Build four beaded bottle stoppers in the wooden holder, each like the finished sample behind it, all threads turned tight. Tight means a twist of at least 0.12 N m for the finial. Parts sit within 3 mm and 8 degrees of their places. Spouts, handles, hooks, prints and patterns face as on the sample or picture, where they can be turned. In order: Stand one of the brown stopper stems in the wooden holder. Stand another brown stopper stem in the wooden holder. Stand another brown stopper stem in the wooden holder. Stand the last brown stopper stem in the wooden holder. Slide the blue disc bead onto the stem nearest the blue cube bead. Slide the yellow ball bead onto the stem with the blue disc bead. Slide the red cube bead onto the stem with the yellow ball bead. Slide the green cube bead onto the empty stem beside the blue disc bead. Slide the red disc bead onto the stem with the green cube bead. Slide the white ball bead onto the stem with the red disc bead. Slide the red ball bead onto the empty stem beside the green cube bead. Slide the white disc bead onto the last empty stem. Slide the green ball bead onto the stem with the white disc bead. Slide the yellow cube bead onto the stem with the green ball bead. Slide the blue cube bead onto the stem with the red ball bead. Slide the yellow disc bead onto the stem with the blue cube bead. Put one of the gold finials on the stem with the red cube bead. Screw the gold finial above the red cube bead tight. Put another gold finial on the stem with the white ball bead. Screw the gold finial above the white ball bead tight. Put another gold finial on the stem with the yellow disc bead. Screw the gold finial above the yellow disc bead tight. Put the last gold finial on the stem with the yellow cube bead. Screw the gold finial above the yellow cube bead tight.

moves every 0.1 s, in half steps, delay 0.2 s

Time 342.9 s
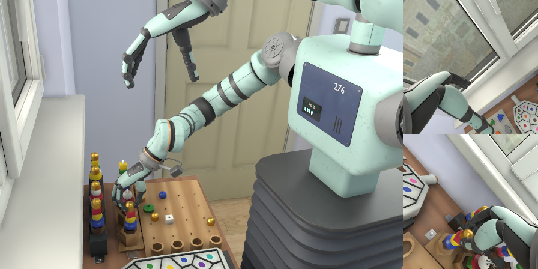C526 R466644435501600499401501489015t512526604i520552605m505554605e513617505 L488543382500600500593500537081t513510603i518411604m503410605e565509339

R506498500504560501500
R506498498502532501500t502508498
hold
Rm500496499
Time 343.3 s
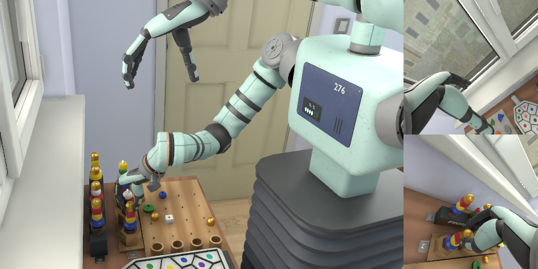C526 R466644435500600499410500543015t512526604i520553606m505555605e522623487 L488543381500600500593500537081t513510603i518411604m503410605e565509339

R502498501502500499500
R502498501i499495499m500497499
Rt501506498i499497499m500498499
Rt500502500i500499500m500499500
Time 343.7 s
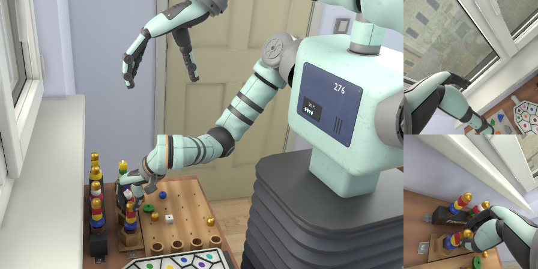C526 R466644435500600500410500544016t512526604i520553606m505554605e523623487 L488543382500600500593500537081t513510603i518411604m503410605e565509339

R502498501500498500500t500499500i500501500m500501500
R502498501500492500500t500499500i500501500m500501500
R502498501500486500500t500498500i500502500m500502500
R501498502500472500500t500498500i500502500m500503500
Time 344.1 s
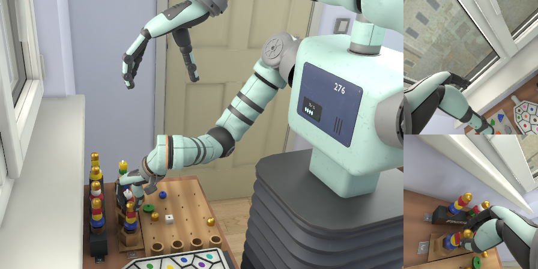C526 R467644435500600500410500543018t512524605i520554606m505555605e522623488 L488543381500600500593500537081t513510603i518411604m503410605e565509339

R501498502499454498500t500496500i500504500m500504500
R501496502499430498500m500502500e447462592
R501496502498412499500i500503500
R503496503498406499500
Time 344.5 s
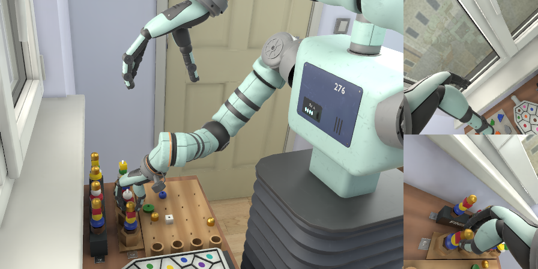C526 R466645435500600501403500523023t512522605i520556606m505558605e518621495 L488543381500600500593500537081t513510603i518411604m503410605e565509339

R503494503499404498500
R501496502499402498500t501500500
R501496502498402499500
R500494500498404499500
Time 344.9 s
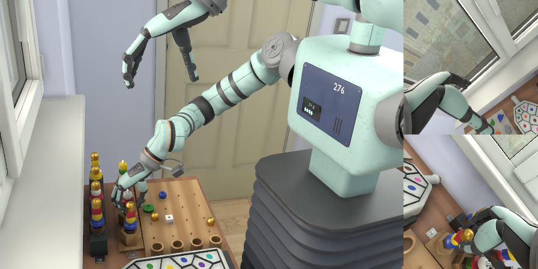C526 R467645435500600501411501455027t512520605i520559606m505559605e508609516 L488543382500600500593500537081t513510603i518411604m503410605e565509339

R500494500498404499500
R498496501498404499500
R498496501498404499500e475480472
R499494498498404499500
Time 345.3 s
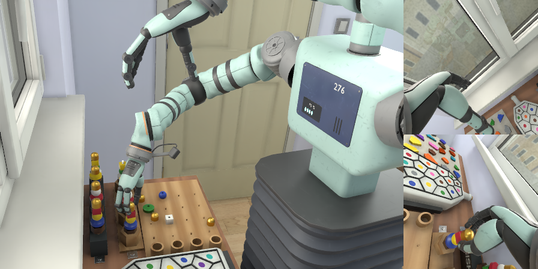C526 R467645435500600502464502407027t513520605i520559606m505559605e502597524 L488543382500600500593500537081t513510603i518411604m503410605e565509339

R501494498498404501500
R501494498500404500500
R501494498500408500500
R504496499500424500500
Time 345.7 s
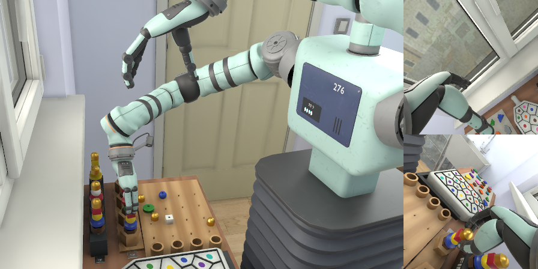C526 R466645435500600500536500407027t513520605i520559606m505559605e496594515 L488543382500600500593500537081t513510603i518411604m503410605e565509339

R504496499500446500500
R502496499502472499500
hold
R502496501501498502500
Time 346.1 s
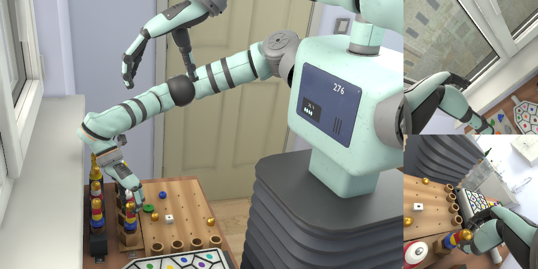C526 R466644435501600500582499443027t513520605i520559606m505559605e492590499 L488543381500600500593500537081t513510603i518411604m503410605e565509339

hold
hold
Rt500503500i500495499m500498500
Rt500505500i500493499m500495500
